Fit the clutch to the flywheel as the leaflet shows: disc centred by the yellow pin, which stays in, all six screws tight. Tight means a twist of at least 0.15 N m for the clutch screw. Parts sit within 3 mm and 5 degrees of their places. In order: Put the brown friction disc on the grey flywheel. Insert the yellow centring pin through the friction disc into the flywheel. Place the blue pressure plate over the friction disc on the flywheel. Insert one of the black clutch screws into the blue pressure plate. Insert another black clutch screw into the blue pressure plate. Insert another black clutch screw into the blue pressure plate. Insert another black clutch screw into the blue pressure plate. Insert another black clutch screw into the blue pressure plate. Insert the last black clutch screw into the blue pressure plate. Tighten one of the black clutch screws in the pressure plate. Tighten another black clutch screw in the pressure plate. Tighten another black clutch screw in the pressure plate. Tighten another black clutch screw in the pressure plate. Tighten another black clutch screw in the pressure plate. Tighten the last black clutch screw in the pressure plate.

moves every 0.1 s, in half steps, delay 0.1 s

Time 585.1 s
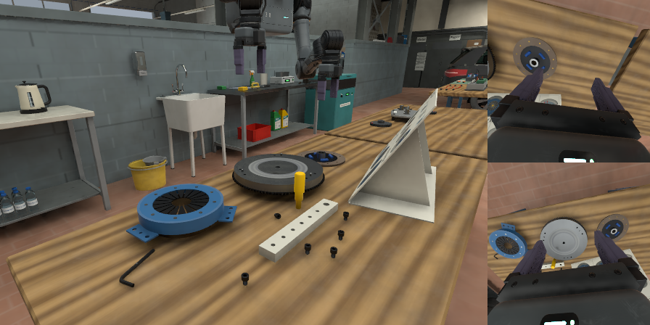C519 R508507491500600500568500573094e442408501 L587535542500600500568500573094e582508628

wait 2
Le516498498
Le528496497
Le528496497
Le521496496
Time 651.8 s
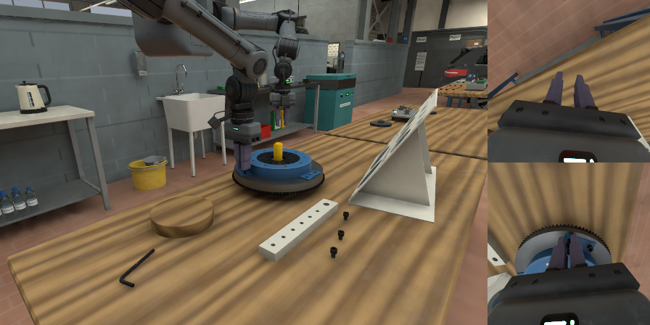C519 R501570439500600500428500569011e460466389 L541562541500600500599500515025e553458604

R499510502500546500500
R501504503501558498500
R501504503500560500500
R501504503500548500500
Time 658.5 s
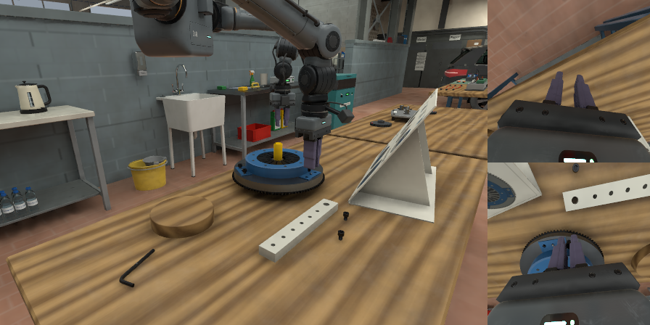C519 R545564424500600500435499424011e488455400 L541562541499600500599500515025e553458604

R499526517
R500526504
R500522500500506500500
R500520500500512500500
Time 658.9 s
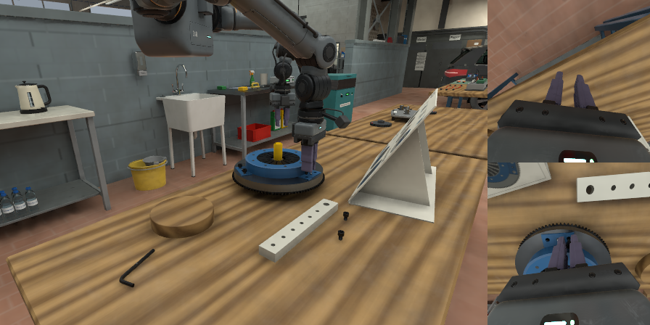C519 R545569429500600500441500419011e490458402 L541562541499600500599500515025e553458604

R499514497500530500500e505506504
R499508497500546500500
R498504499500556500500
R498504499500560500500
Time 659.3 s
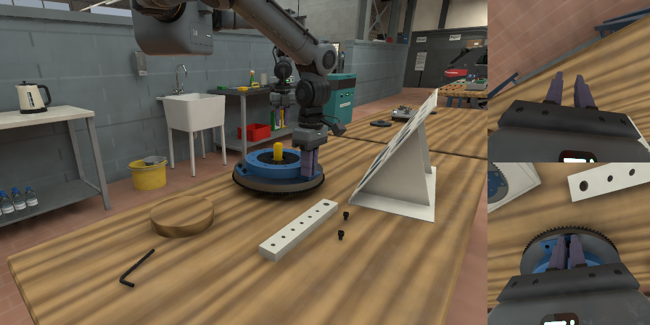C519 R545572429500600500425500434012e491460402 L541562541500600500599500515025e553457604

R498504499500548500500
R498504499500532500500
R500504500500516500500
hold
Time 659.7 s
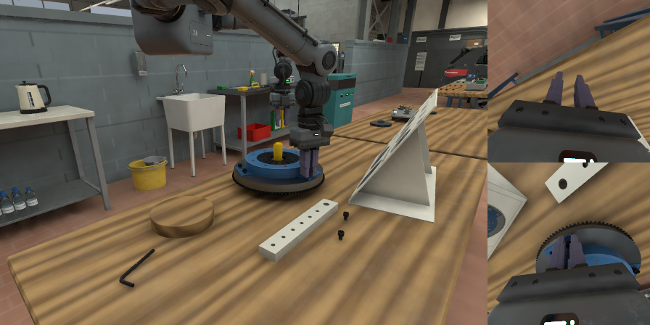C519 R544572429500600500408500462011e489462402 L541562541499600500599501515025e553458604

R500504500
hold
R500504500500500500514
hold
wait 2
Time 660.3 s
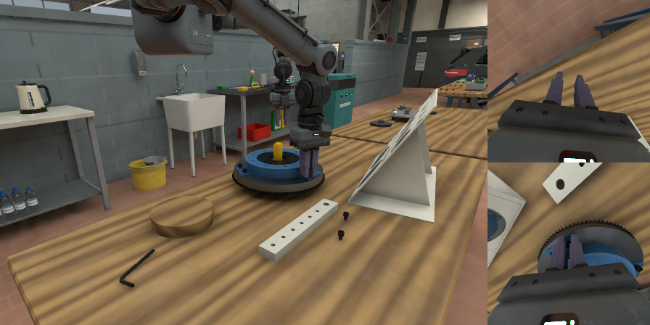C519 R544572429500600500406500466013e489463401 L541562541499600500599501515025e553458604

hold
hold
R501490498
R502478494500498500500
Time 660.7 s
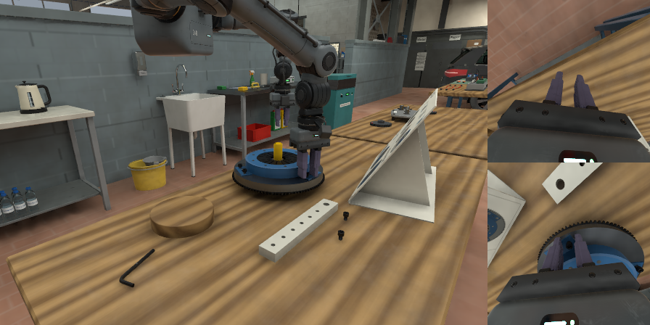C519 R544573429500600500406500466025e489463402 L541562541499600500599500515025e553458604

R510468481500492500500
R519462465500482500500
R530468441500472500500
R540480421500464500500
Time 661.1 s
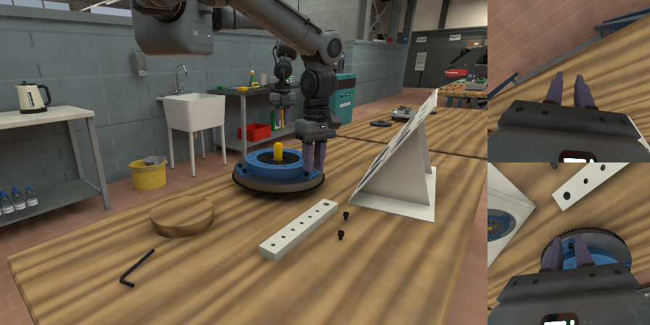C519 R547566425500600500409500459025e488459400 L541562541500600500599500515025e553458604

R547506411500458500500
R547530411500456500500
R540552421500462500500
R534562436500470500500
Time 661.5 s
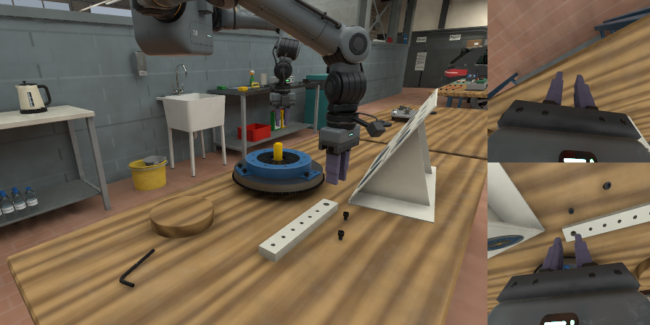C519 R557568404500600500427500431025e493459404 L541562541500600500599500515025e553458604

R521562457498478499500
R513554475498488499500
R505542487498494499500
R502530496
